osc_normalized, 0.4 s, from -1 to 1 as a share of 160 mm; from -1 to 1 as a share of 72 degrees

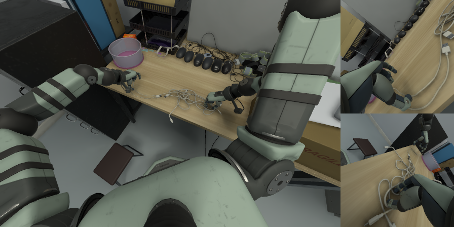R 348 -329 765, -3 -2 -100, 66 75 -3, 12, tips 13 22 105, 13 56 105, 5 37 62, -8 33 56. L 605 8 800, 13 -13 -98, -69 70 -18, 43, tips 12 -1 100, 13 -78 101, 5 -37 62, -8 -34 55. Camera 116 -22 1283, 45 -16 -88, -33 -94 0

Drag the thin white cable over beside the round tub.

[0.000, 0.000, 0.000, 0.000, 0.000, 0.000, 0.70, 0.000, 0.000, 0.000, 0.000, 0.000, 0.000, 0.000, 0.000, 0.000, 0.000, 0.000, 0.000, -0.212, -0.196, -0.071, 0.000, 0.000, 0.000, -0.08, 0.000, 0.000, 0.000, 0.000, 0.000, 0.000, 0.000, 0.000, 0.000, 0.000, 0.000, 0.000]
